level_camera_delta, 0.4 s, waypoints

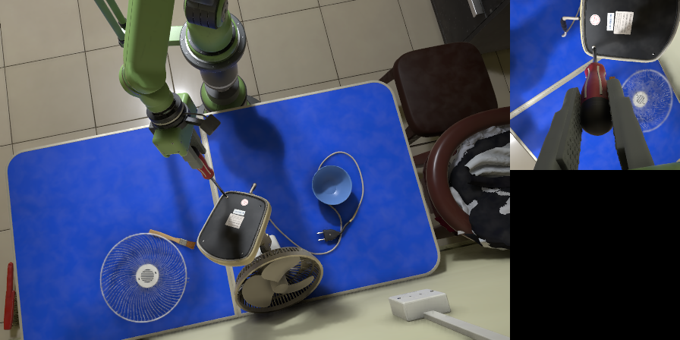R -112 805 173, 27 88 -38, -11 -37 -92, 24. Camera 1193, 0 98 19, 100 0 0

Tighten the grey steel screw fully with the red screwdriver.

R501500501481444525476
